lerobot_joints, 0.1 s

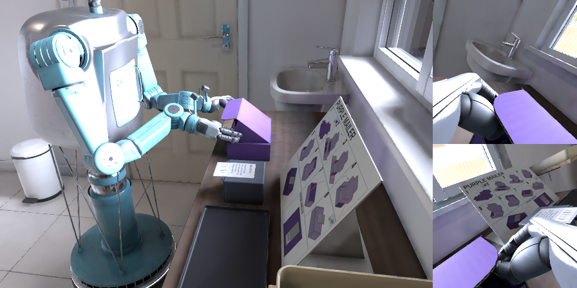R joints 25 10 -58 104 -50 -76 145, 527 -32 94, 80 45 -40, 50 -86 4, 2, tips 17 38 124, 19 56 127, 5 53 124. L joints 11 12 -37 112 -55 -74 142, 529 171 94, 90 -21 -39, -23 -97 -1, 0, tips 14 -40 123, 17 -54 125, 4 -52 125. Torso joints 264. Base. Camera 657 -1038 586, -17 87 -46, 98 18 -4
{"right_j1.pos": 24.7, "right_j2.pos": 10.4, "right_j3.pos": -58.1, "right_j4.pos": 104.5, "right_j5.pos": -49.6, "right_j6.pos": -76.4, "right_j7.pos": 144.7, "right_grip.pos": 2, "right_thumb_x.pos": 17.2, "right_thumb_y.pos": 37.6, "right_thumb_z.pos": 124.4, "right_index_x.pos": 18.8, "right_index_y.pos": 55.9, "right_index_z.pos": 126.6, "right_middle_x.pos": 4.6, "right_middle_y.pos": 53.3, "right_middle_z.pos": 124.5, "left_j1.pos": 11.5, "left_j2.pos": 12.1, "left_j3.pos": -37.4, "left_j4.pos": 112.0, "left_j5.pos": -54.7, "left_j6.pos": -74.1, "left_j7.pos": 142.3, "left_grip.pos": 0, "left_thumb_x.pos": 14.2, "left_thumb_y.pos": -40.1, "left_thumb_z.pos": 123.4, "left_index_x.pos": 17.3, "left_index_y.pos": -54.2, "left_index_z.pos": 125.5, "left_middle_x.pos": 4.3, "left_middle_y.pos": -52.0, "left_middle_z.pos": 124.6, "t1.pos": 264.1, "forward.pos": 0.0, "left.pos": 0.0, "turn_left.pos": 0.0}

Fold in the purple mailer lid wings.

{"right_j1.pos": 24.8, "right_j2.pos": 10.7, "right_j3.pos": -58.2, "right_j4.pos": 104.6, "right_j5.pos": -48.7, "right_j6.pos": -75.7, "right_j7.pos": 144.3, "right_grip.pos": 5, "right_thumb_x.pos": 16.7, "right_thumb_y.pos": 35.7, "right_thumb_z.pos": 124.3, "right_index_x.pos": 19.8, "right_index_y.pos": 57.2, "right_index_z.pos": 126.5, "right_middle_x.pos": 4.6, "right_middle_y.pos": 55.8, "right_middle_z.pos": 124.4, "left_j1.pos": 11.7, "left_j2.pos": 12.2, "left_j3.pos": -37.6, "left_j4.pos": 111.9, "left_j5.pos": -54.1, "left_j6.pos": -73.6, "left_j7.pos": 141.9, "left_grip.pos": 0, "left_thumb_x.pos": 13.9, "left_thumb_y.pos": -58.7, "left_thumb_z.pos": 115.3, "left_index_x.pos": 19.8, "left_index_y.pos": -35.5, "left_index_z.pos": 116.7, "left_middle_x.pos": 4.5, "left_middle_y.pos": -49.0, "left_middle_z.pos": 123.3, "t1.pos": 264.0, "forward.pos": 0.0, "left.pos": 0.1, "turn_left.pos": 0.0}
